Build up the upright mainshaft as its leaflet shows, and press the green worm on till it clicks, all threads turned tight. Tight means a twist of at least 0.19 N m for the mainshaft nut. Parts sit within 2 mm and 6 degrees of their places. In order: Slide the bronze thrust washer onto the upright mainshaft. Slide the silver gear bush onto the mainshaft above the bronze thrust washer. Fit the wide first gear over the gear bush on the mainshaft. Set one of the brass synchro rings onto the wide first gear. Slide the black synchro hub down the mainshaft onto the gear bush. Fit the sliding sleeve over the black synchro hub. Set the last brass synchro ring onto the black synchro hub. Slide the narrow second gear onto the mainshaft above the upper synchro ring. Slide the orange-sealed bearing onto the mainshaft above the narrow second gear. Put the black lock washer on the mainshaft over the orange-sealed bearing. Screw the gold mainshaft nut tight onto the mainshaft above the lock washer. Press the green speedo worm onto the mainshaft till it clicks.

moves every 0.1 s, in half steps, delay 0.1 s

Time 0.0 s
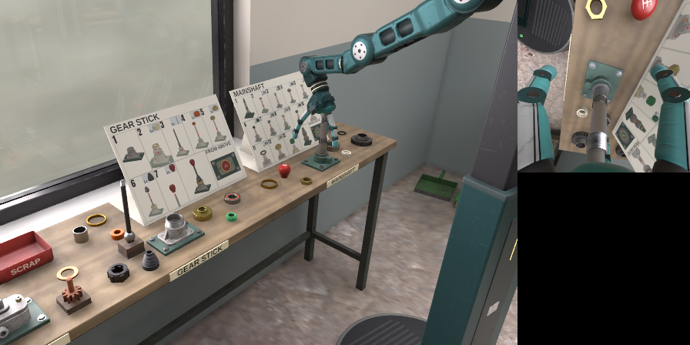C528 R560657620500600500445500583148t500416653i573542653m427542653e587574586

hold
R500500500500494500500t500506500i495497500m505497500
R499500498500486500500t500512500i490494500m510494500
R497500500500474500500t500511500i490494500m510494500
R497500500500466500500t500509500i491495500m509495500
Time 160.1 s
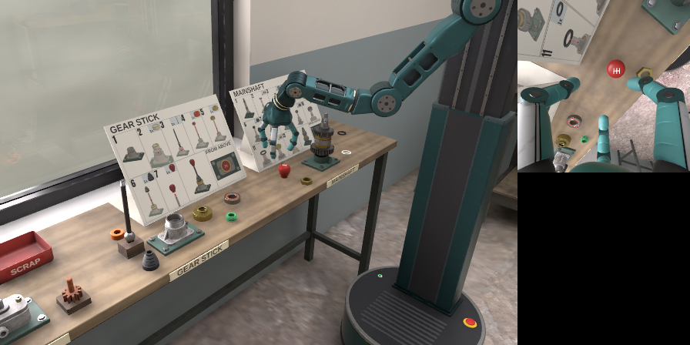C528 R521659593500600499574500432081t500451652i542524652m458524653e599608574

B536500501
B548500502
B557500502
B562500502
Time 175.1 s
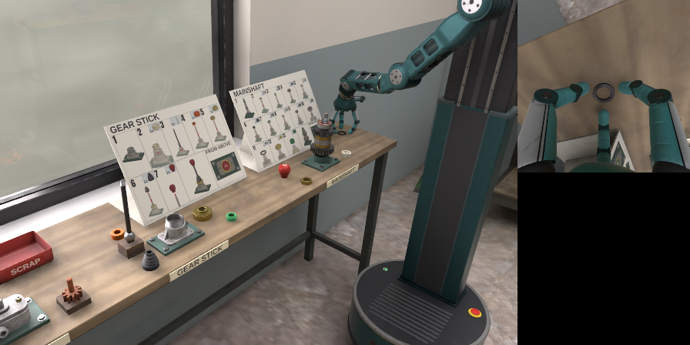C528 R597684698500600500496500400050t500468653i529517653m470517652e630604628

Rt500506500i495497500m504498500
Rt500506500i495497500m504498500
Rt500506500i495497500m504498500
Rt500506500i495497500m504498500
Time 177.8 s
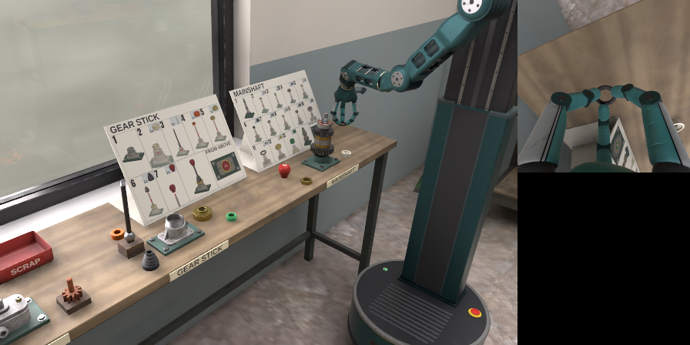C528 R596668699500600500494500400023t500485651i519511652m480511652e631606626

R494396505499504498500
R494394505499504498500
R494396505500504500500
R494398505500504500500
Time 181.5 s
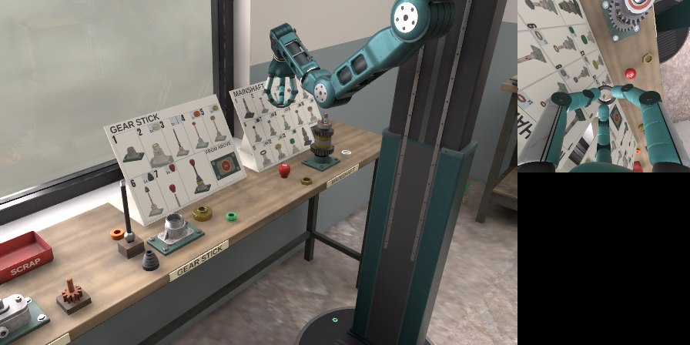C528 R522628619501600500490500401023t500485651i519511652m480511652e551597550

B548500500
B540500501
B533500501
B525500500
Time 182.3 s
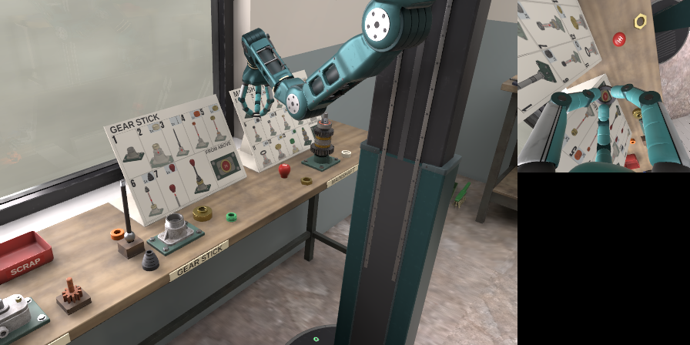C528 R505628600501600500490500401023t500485651i519511652m480511652e537597533

B500500464
R504500502 B500500448
B500500438
B500500431
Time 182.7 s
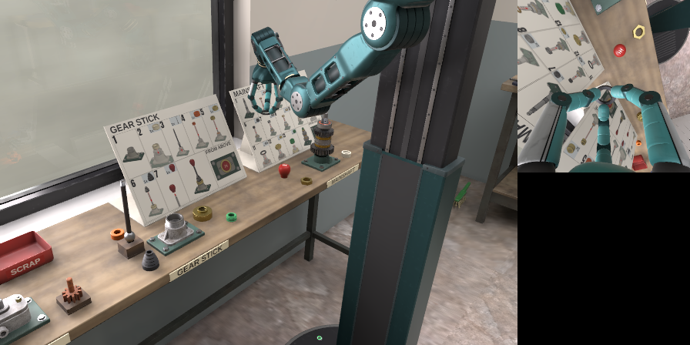C528 R518628609501600499479499402023t500485651i519511652m480511652e543597540

B500500428
B500500429
B500500437
B500500448
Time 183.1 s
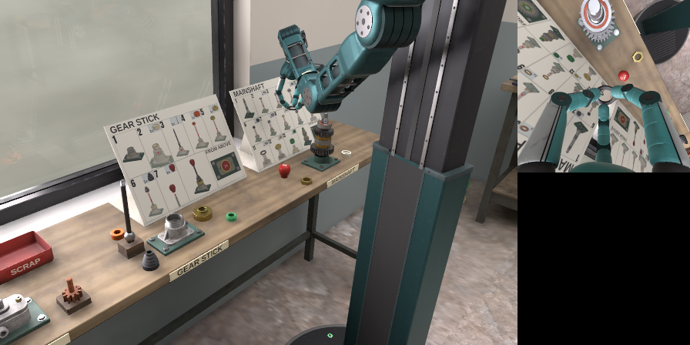C528 R542628621500600499459499409023t500485651i519511652m481511652e552597547

B500500462
B500500479
R497498500
hold
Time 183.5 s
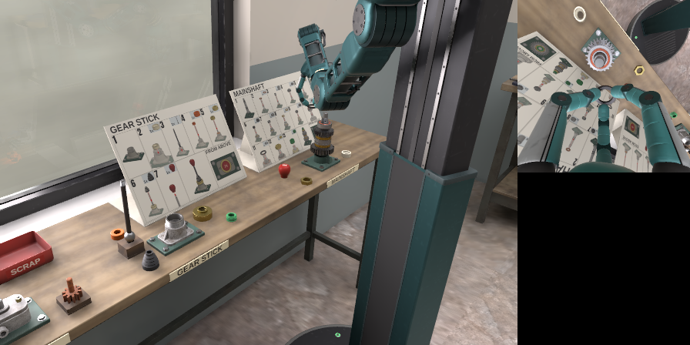C528 R554628624500600499451499413023t500485651i519511652m481511652e556597550

R497500500
hold
hold
hold
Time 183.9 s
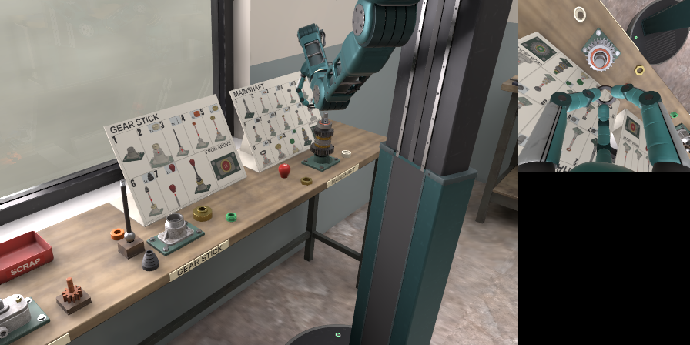C528 R553628624500600499451499413023t500485651i519511652m481511652e556597550

hold
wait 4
R520506503
R540512508
R557520510501500502500
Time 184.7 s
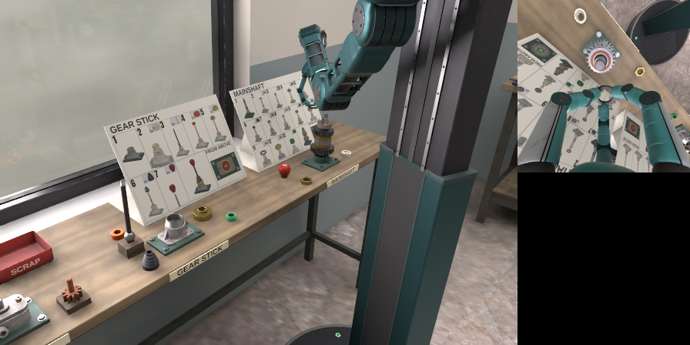C528 R557629625500600499451499413023t500485651i519511652m481511652e558597550

R561524513
R543532508
R518538504502500499500
R500536500
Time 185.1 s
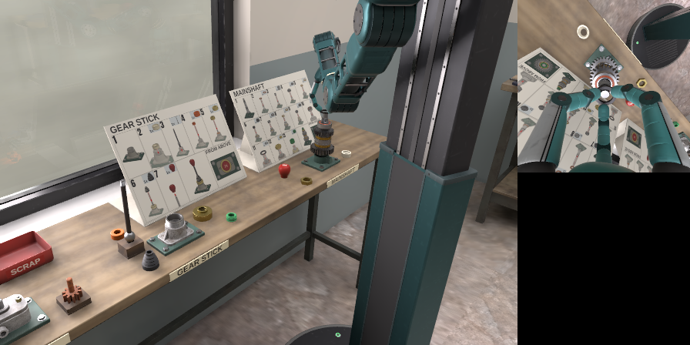C528 R566636627500600500451500413023t500485651i519511652m481511652e562599549

R499530498
R499516498
hold
hold
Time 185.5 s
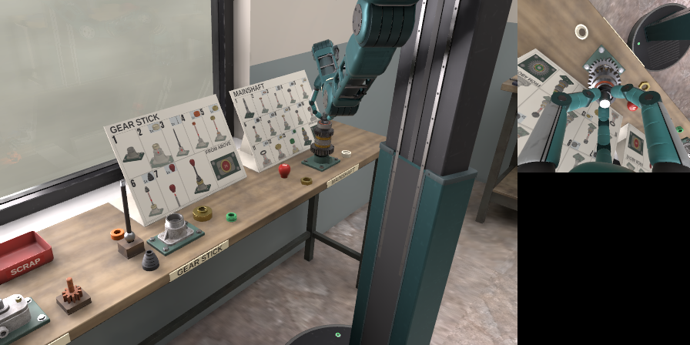C528 R566640626500600500451500413023t500485651i519511652m481511652e562600548

hold
hold
R500498500t500503498i492495496m507496497
Rt500493500i500500499m499500499
R501496502t500481501i510506500m490506501
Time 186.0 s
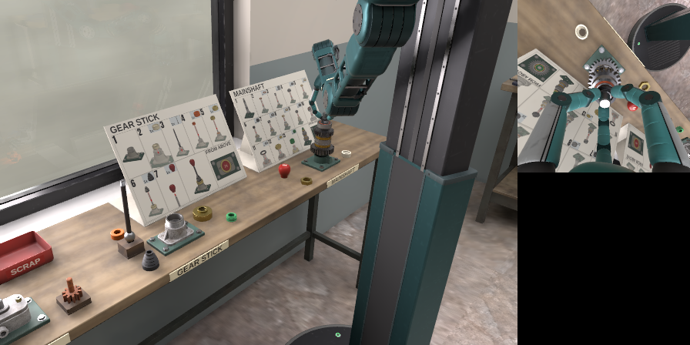C528 R566640626500600500451500413023t500484651i518510651m481511651e562600548

R500496500t500478501i515508501m487508501
R500492500t500484501
R499486498
R499468498
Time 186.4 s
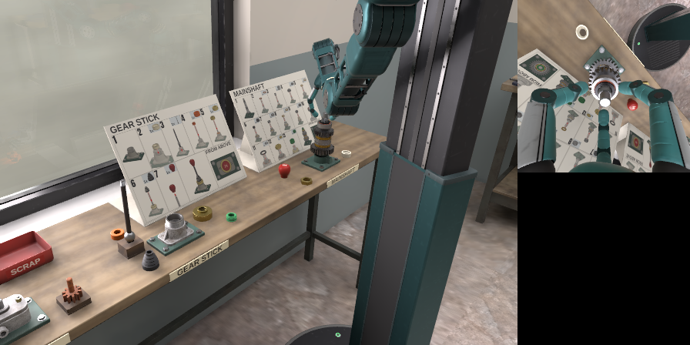C528 R566638626500600500451500413057t500463652i532518652m468518652e562600548

R497452492
R485448466500498500500
R472460434
R463492415497496500500
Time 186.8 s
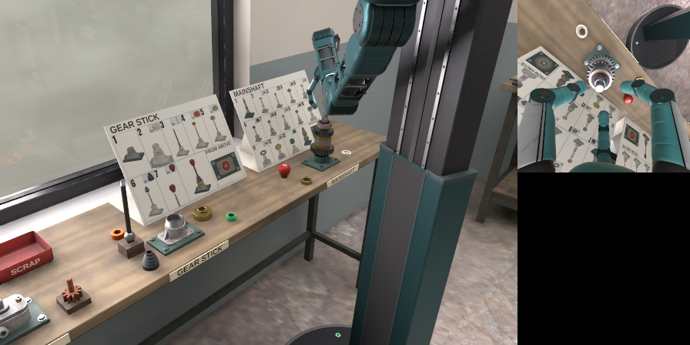C528 R563629620500600501452501412059t500462653i533519652m468519652e561602546

R463526415497496500500
R468560429497494500500
R476584446
R480594455498496501500
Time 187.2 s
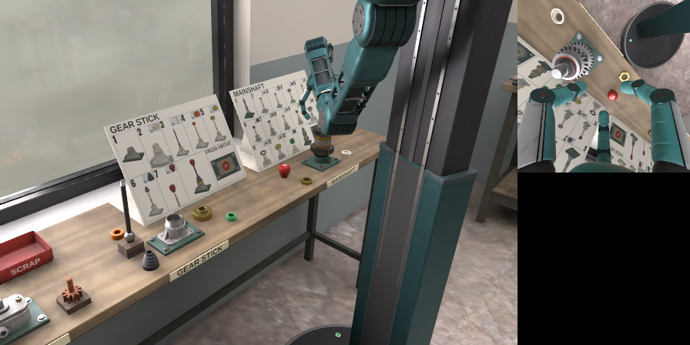C528 R556639605500600500455500411059t500462653i533519652m468519652e559612532

R480596455500496500500
R480594455500496500500
R480594455500496500500
R481592457500496500500
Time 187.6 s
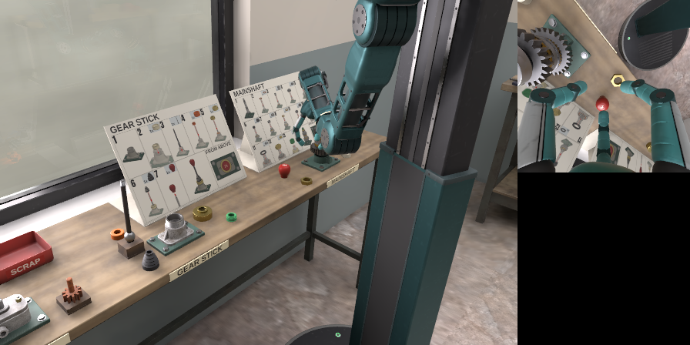C528 R552659596500600500457500410059t500462653i533519652m468519652e559618519

R481588457501496502500
R486574463501496502500
R490552475
R495526486
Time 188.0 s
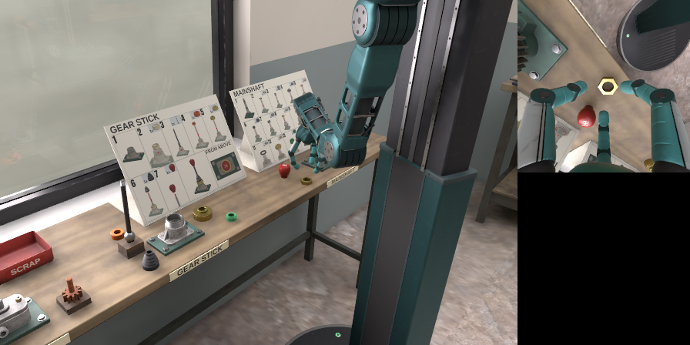C528 R548674589500600500460500409059t500462653i533519652m468519652e560621510

hold
R500502500
hold
R500500500
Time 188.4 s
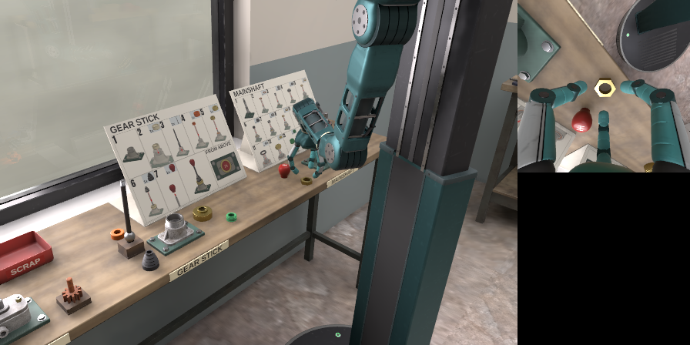C528 R548675588500600500459500409059t500462653i533519652m468519652e561622509

hold
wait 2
R500518497t500505500i496498500m504498500
R499536496500502500500
R499540496t500505500i496498500m504498500
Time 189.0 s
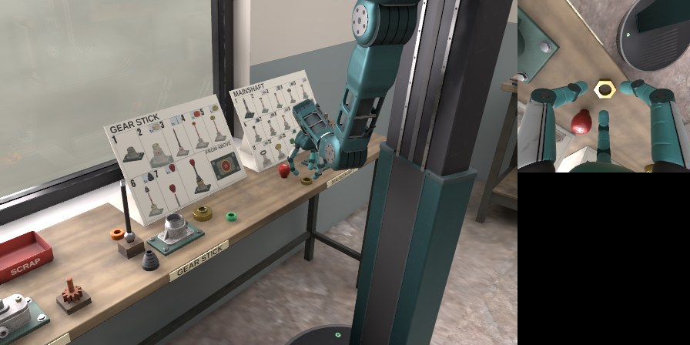C528 R548679588500600500459500409053t500466653i530517652m470517652e561622508

R499532498t500505500i496498500m504498500
R500518500t500505500i496498500m504498500
Rt500505500i496498500m504498500
Rt500505500i496498500m504498500
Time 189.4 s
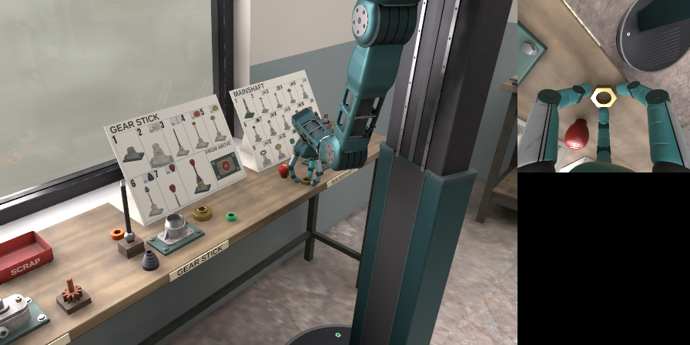C528 R548683587500600500459500409042t500472653i526515652m474515652e561622508

Rt500505500i496498500m504498500
Rt500505500i496498500m504498500
Rt500505500i496498500m504498500
Rt500501500i496498500m501500500
Rt500506497i493496497m507496497
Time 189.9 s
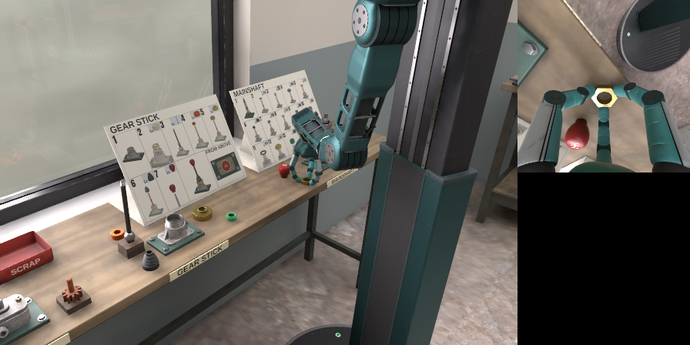C528 R548683587500600500459500409033t500477653i522513653m478513653e561622508

Rt500512495i486492493m515491493
Rt500512495i486492493m515491493
hold
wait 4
R502472506
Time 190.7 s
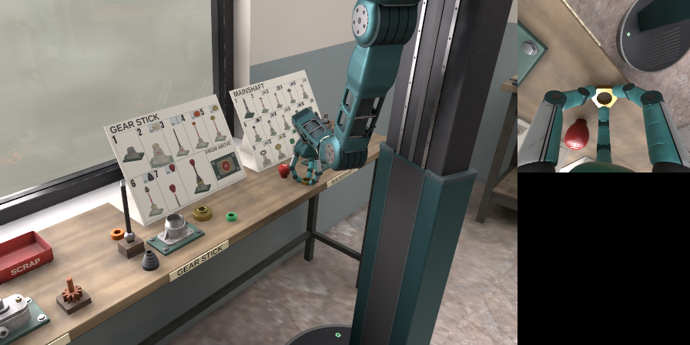C528 R548683587500600500459500409031t500478652i521512652m479512652e561622508

R506442515500498500500
R512414531500496500500t500512495i486492493m515491493
R519402543
R522394551500496500500t500513494i485491492m516491492
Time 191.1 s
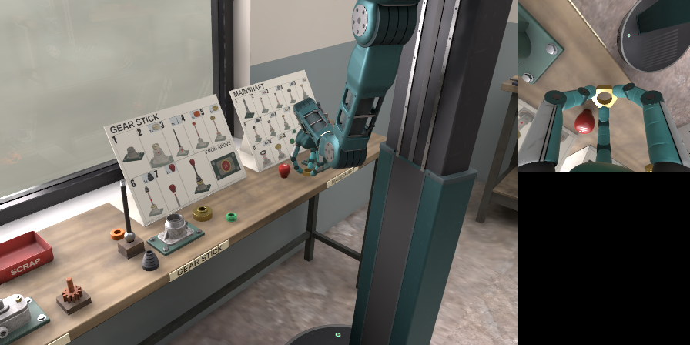C528 R550670592500600500460500408031t500478652i521512652m479512652e560620514

R522394551499494498500t500514493i483490491m518489491
R521394549499494498500t500516493i481489490m520488490
R522396551500496500500
R522396551498494501500
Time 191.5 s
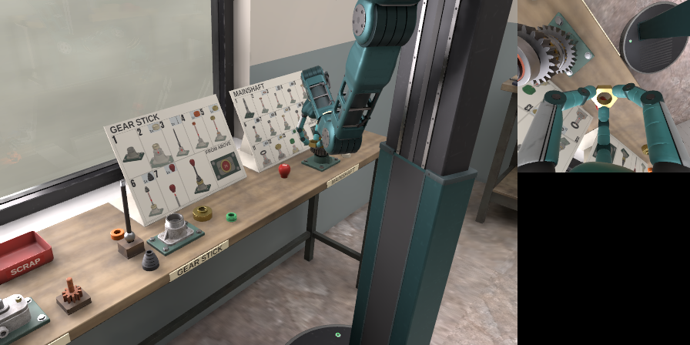C528 R555648602500600500464500407030t500478652i521512652m479512652e560615527

R526400556498494501500
R532426571500492500500
R536456583500488500500
R534486577500488500500
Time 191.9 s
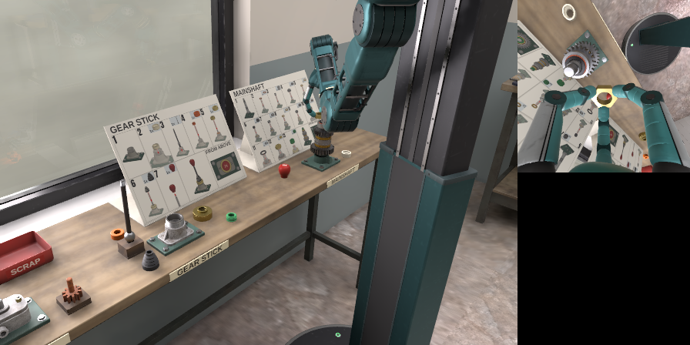C528 R561631615500600500469500405030t500478652i521512652m479512652e562604543

R526504560502492499500
R514510532502496499500
hold
hold
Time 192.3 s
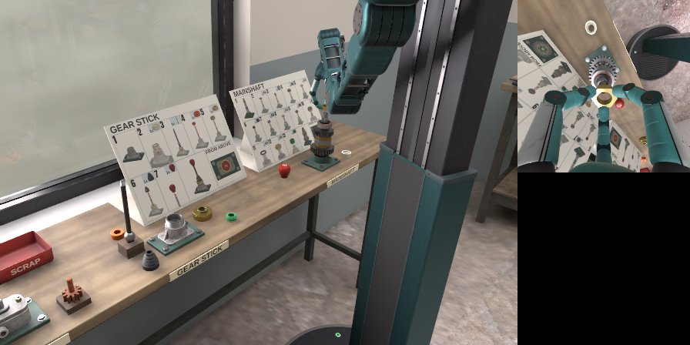C528 R565631626500600499474499404030t500478652i521512652m479512652e564599549

hold
R500500500
hold
hold
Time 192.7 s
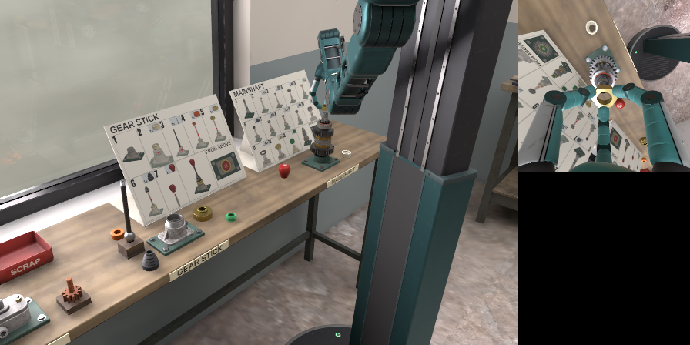C528 R565631626500600500474500404030t500478652i521512652m479512652e564599548

hold
hold
R500516500
R500532500501500502500
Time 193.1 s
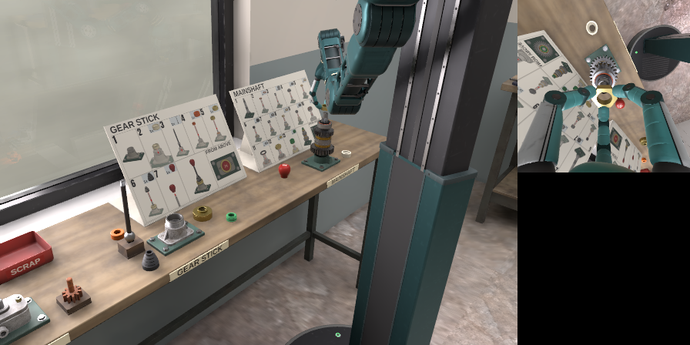C528 R565632626500600500474500404030t500478652i521512652m479512652e564600548

R500540500
R500536500
R499532498
R499524498500502500500
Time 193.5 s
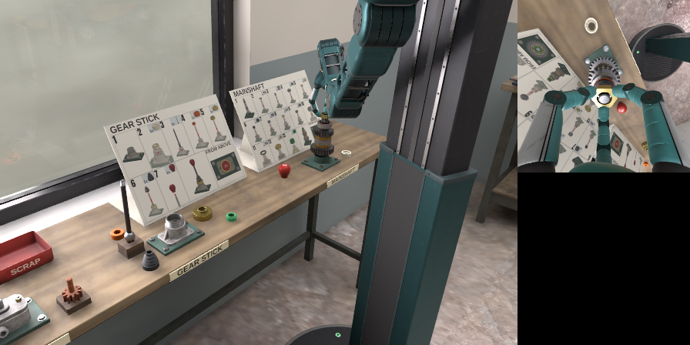C528 R565639626500600500474500404030t500478652i521512652m479512652e564602546

R499514498500518500500
R499506498500536500500
R499506498500556500500
R499506498498570501500
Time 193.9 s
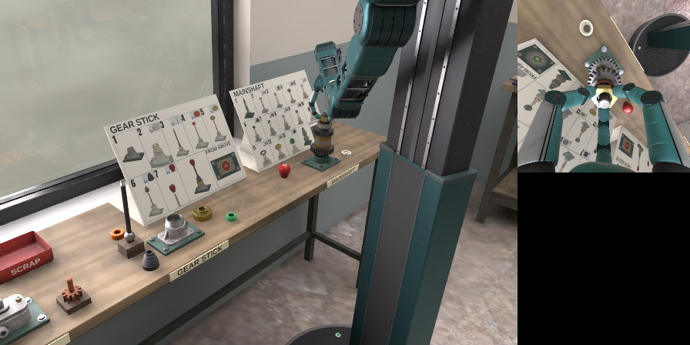C528 R565641626500600501452501412030t500478652i521512652m479512652e562601547

R499506498498576501500
R496506498499574498500
R496506498499564498500
R497506500500550500500
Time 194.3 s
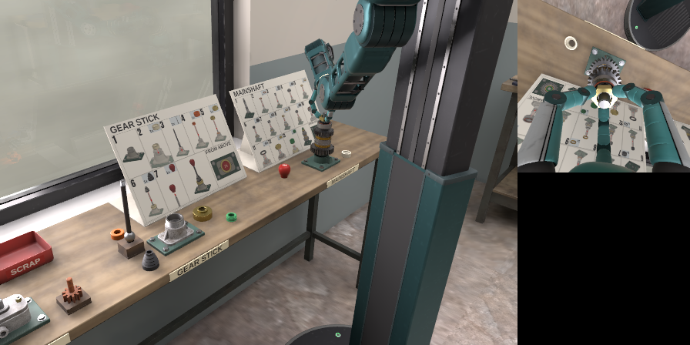C528 R566641626500600501416500446030t500478652i521512652m479512652e559595552

R497504500498530501500
hold
hold
hold
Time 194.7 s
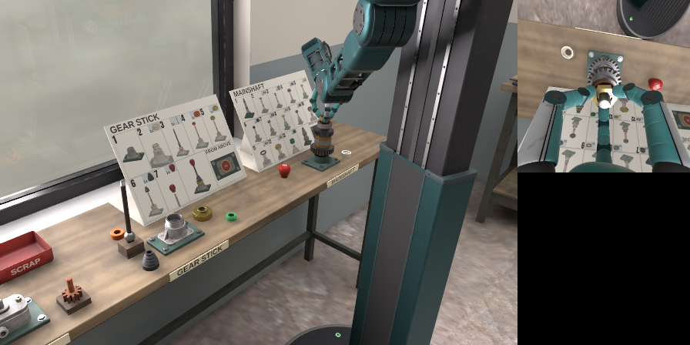C528 R566641626500600501409500458030t500478652i521512652m479512652e558593554

hold
R495506496t500508497i490494496m510494496
R491506494t500501500i499500500m501500500
Rt500499500i501500500m499500500
R491506494t500499500i502501500m499501500
R491504494t500500499i502501500m498501500
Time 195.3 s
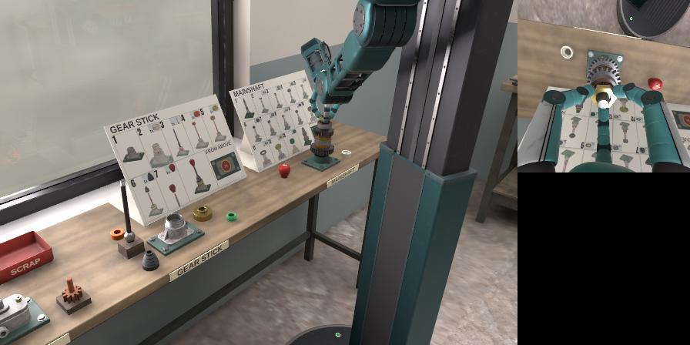C528 R565641626500600501409500458034t500474653i521512652m478513652e558594553

R490502493t500500499i503502500m497501500
R489500495t500494499i507504500m493504500
R490500493t500488498i512507500m488507500
R491500481t500486498m489506500
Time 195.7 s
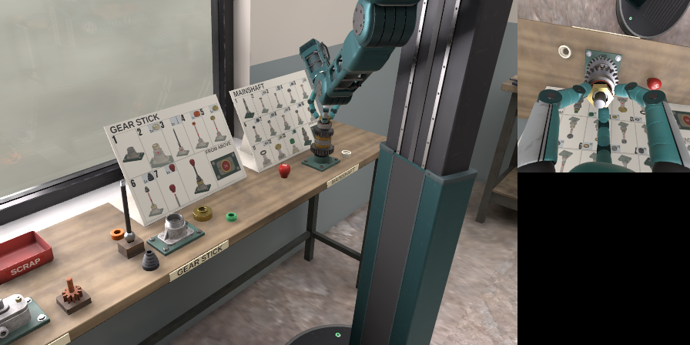C528 R564641625500600500409500458046t500467653i526515652m474515652e557594553

R495500469t500488498i507504500
R490500463t500497500
R481500464t500502501
R471500474t500504501
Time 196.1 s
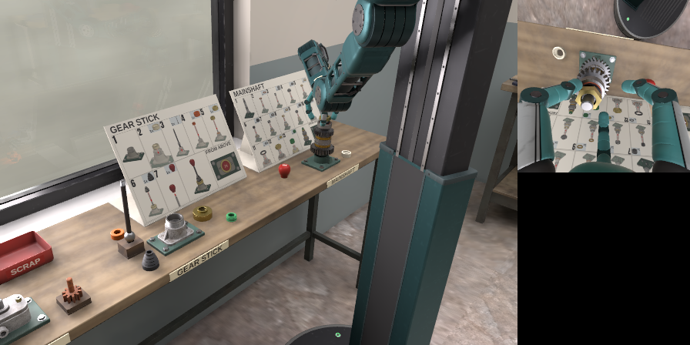C528 R561641619499600501409500458067t500455651i535520652m465520652e556600547

R462500485t500504501
R457500499t500505500
R456500515t500506500
R462500530t500504500
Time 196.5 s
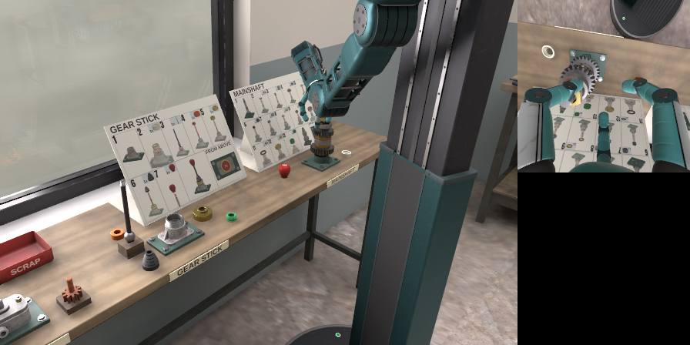C528 R555642615500600500409500459065t500459653i535520652m465520652e553599547

R475500540
R495502544
R509500540t500496500
R524500532t500494500
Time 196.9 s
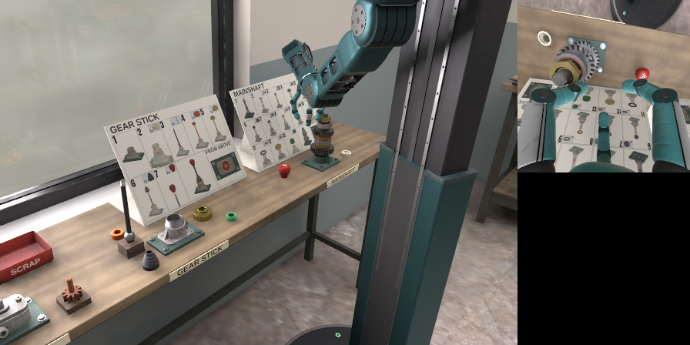C528 R550642623500600500409500458061t500465652i535520652m465520652e551593553

R532500524t500492501
R541500512t500491501
R545502497t500490502
R541502482t500492501
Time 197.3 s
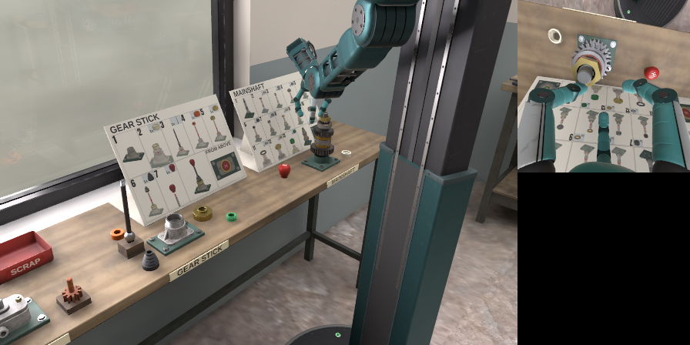C528 R555641627499600501410500457065t500460652i535520652m465520652e554591555

R533502471
R519500464
R506500464t500502500
R494500468t500504500
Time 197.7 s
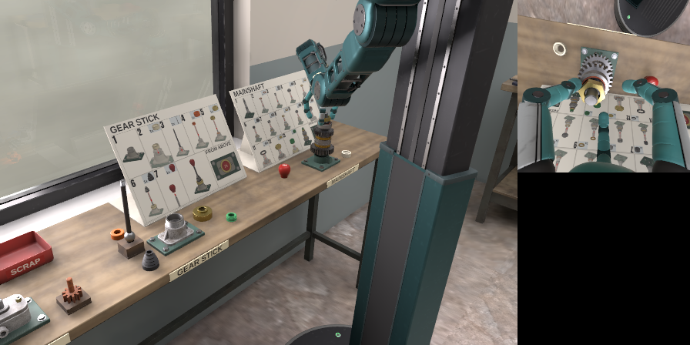C528 R561642621499600501409500458069t500453653i535520652m465520652e556598549

R486500471t500505499
R474502477t500507499
R465500486t500508499
R460500499500500500500t500508499
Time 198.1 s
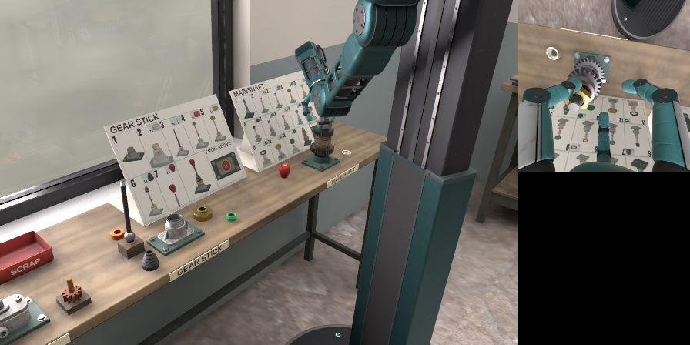C528 R558642616500600500409500458068t500454653i535520652m465520652e555601546

R459500515t500507499
R465500530t500504499
R477500539
R493500542t500498501
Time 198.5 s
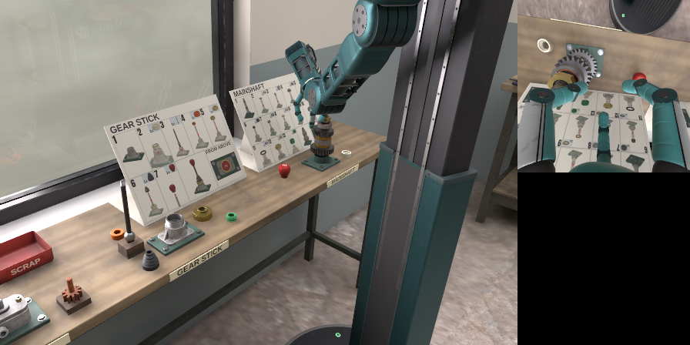C528 R551642618500600500409500458061t500464651i535520652m465520652e551596550

R508500539t500496501
R521500532t500494502
R532500524t500492502
R541500512t500491502
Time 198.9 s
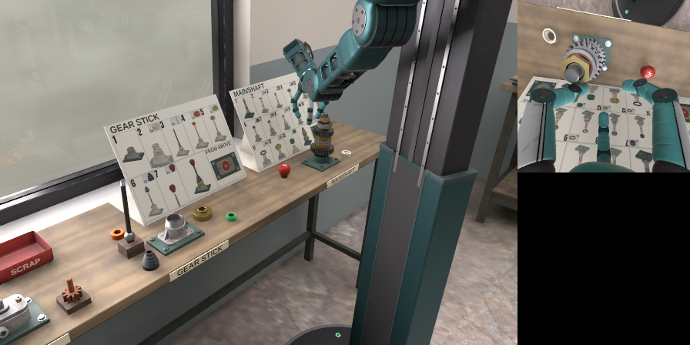C528 R552642626500600500409500458061t500465651i535520652m465520652e552590555

R545502497t500490502
R540502481t500491501
R532502469
R517500465
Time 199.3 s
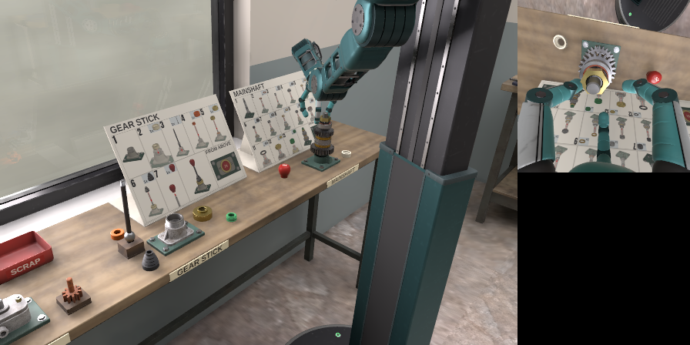C528 R560642626499600501409500458069t500454653i535520652m465520652e556594552

R506500464t500502500
R495500466t500504499
R485502469t500505499
R474502477t500507499
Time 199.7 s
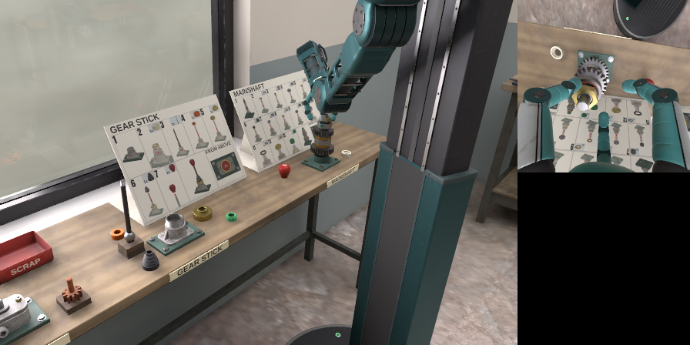C528 R561642618500600501409500458069t500453653i535520652m465520652e556600547

R465500486t500507499
R460500499t500508499
R458500513t500507499
R465500530
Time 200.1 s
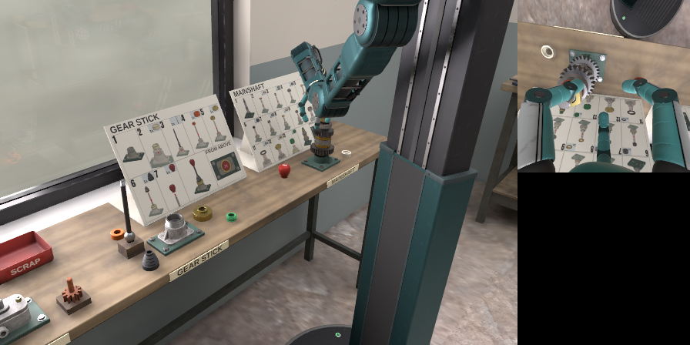C528 R555642615500600500409500459064t500461652i535520652m465520652e553600547

R477500539
R493500542t500498501
R507500540t500496501
R521500532t500494501
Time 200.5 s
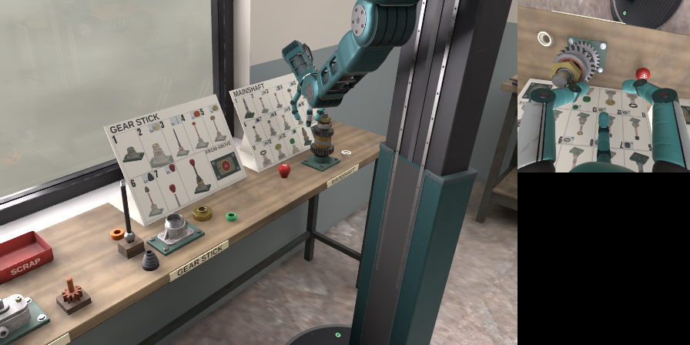C528 R550642623500600500409500458061t500466651i535520652m465520652e551593553

R532500524t500492501
R541500512t500490502
R545500497t500490502
R540502481t500491501
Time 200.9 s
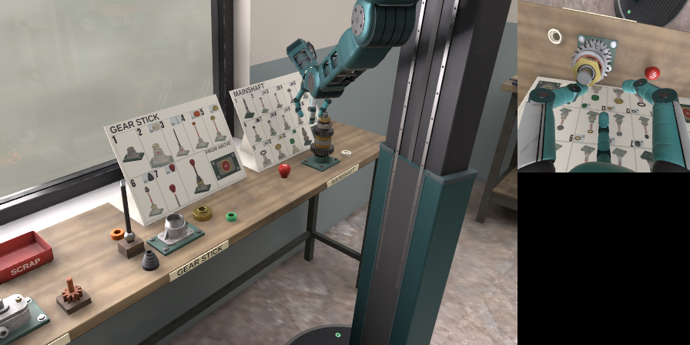C528 R556642627500600501410500457064t500460652i535520652m465520652e554591555

R532502469
R517500465
R504500465t500502500
R494500468t500504500
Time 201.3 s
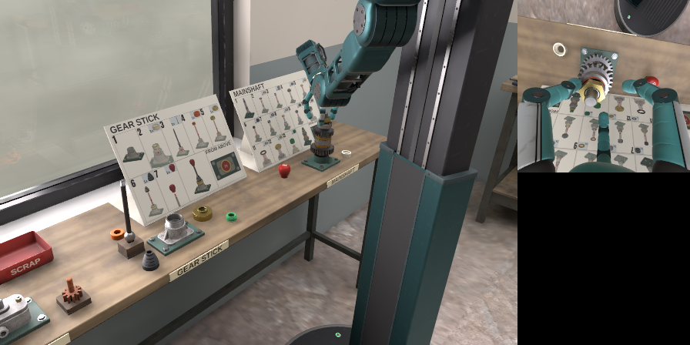C528 R561642622499600501409500458069t500453653i535520652m465520652e556598549

R486502471t500505500
R475502476t500507499
R464500484t500508499
R459500498t500508499
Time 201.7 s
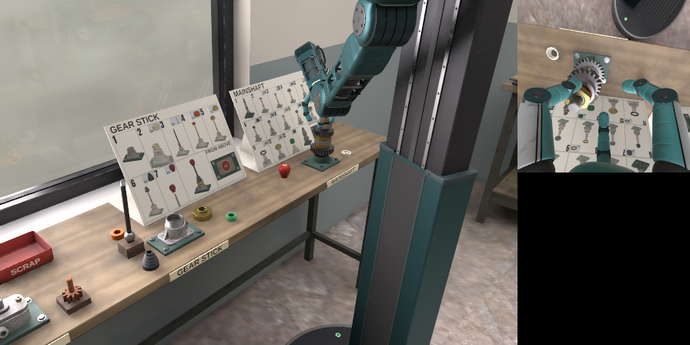C528 R558642616500600500409500458068t500454653i535520652m465520652e555601546

R459500515t500508499
R468500531
R478500538
R492500540t500497500
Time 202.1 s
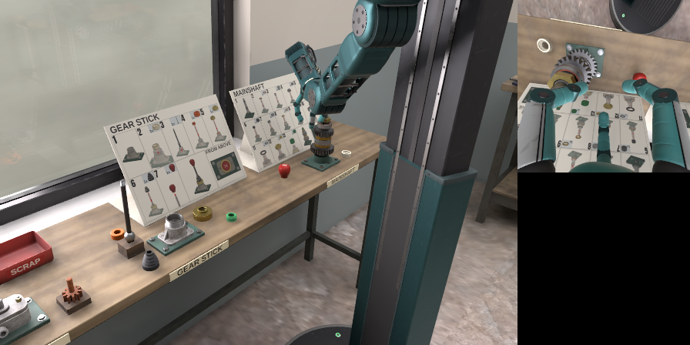C528 R551642619500600500409500458061t500465651i535520652m465520652e551596549

R507500540t500495501
R520500538t500493501
R531500532t500491502
R542500521t500492501
